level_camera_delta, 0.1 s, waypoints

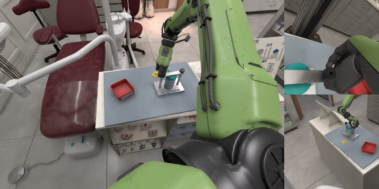R 110 476 489, -6 100 4, -32 2 -95, 19, tips 14 31 124, 24 66 125, 5 63 125, -10 43 56. Base. Camera 627, 0 81 59, 100 0 0

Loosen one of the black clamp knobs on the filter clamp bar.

R500500500500500500486t501505498i500497499m500498499r500499500 B500500500
